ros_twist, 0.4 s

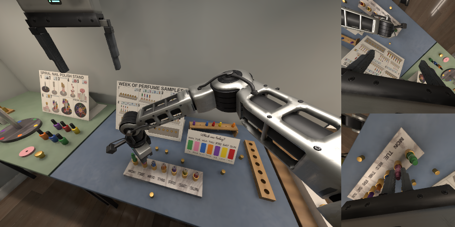R 388 65 91, 0 0 -100, 85 53 0, 15. L 430 130 462, 0 0 -100, 0 100 0, 110. Base. Camera 124 -14 548, 76 -12 -64, -16 -99 0

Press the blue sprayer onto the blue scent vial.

right_twist: {linear: {x: 0.001, y: 0.000, z: 0.003}, angular: {x: 0.00, y: 0.00, z: 0.00}}
right_gripper: {position: 0.032}
left_twist: {linear: {x: 0.000, y: 0.000, z: 0.000}, angular: {x: 0.00, y: 0.00, z: 0.00}}
left_gripper: {position: 0.110}
cmd_vel: {linear: {x: 0.000, y: 0.000}, angular: {z: 0.000}}
